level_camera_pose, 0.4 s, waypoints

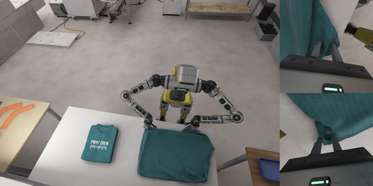R 4 1377 567, -1 100 -1, -52 -2 -85, 32. L 431 1376 542, 0 100 0, 15 0 99, 33. Base. Camera 1391, -5 81 59, 100 6 0
R501844392499600499448498415032 L608844386500600500515500599033 B500500500

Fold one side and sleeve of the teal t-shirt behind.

R501845392500600500448500415027 L608845385500600500514500599026
